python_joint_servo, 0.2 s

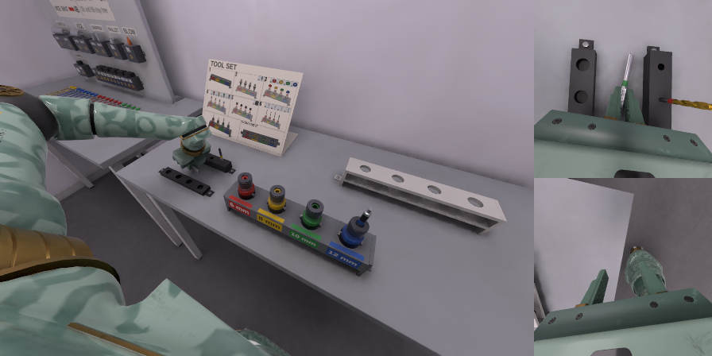R joints 115 94 -80 131 -128 140 53, 313 -403 1053, 0 0 -100, -92 -40 0, 55. L joints 117 71 -130 105 -148 96 -88, 461 517 876, 9 49 -87, 99 -16 0, 9. Torso joints 275. Base. Head 28 46. Camera 162 38 1311, 61 33 -72, 48 -88 0
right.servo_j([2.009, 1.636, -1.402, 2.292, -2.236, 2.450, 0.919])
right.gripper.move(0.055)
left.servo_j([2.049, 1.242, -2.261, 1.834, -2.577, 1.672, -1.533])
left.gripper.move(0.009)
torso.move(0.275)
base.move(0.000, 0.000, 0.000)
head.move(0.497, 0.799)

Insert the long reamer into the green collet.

right.servo_j([2.009, 1.637, -1.402, 2.292, -2.236, 2.451, 0.918])
left.servo_j([2.076, 1.251, -2.260, 1.845, -2.577, 1.698, -1.559])
left.gripper.move(0.000)
head.move(0.495, 0.799)
